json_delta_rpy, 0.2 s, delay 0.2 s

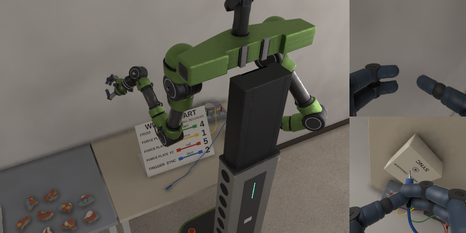R 278 -274 130, 56 -12 -82, -33 88 -35, 0, tips 0 -7 129, 12 1 128, -12 11 132. L 622 388 432, 83 43 -35, -55 55 -63, 22, tips 0 20 129, 12 -19 131, -12 -19 130. Base. Camera -890 757 1487, 68 -35 -65, -48 -88 -3

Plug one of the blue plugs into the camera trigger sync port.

{"right": {"position": {"x": 7.6, "y": 0.1, "z": -4.6}, "rotation": {"roll": 4.4, "pitch": -4.2, "yaw": -3.4}}}
